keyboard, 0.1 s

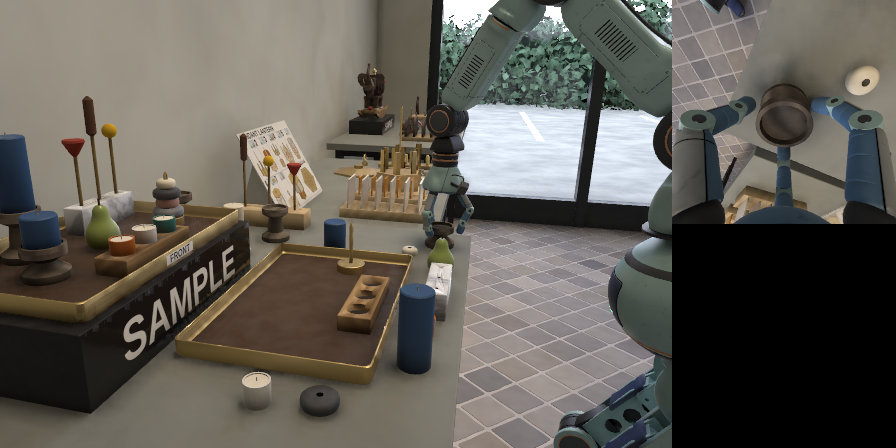R 250 381 1236, 0 100 0, -97 0 22, 71, tips 0 -44 147, 38 22 147, -37 21 147. Base. Camera 428, 0 29 96, 100 -1 0

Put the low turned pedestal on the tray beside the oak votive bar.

> x5 thumb 0 7 0 index -6 -4 0 middle 6 -3 0
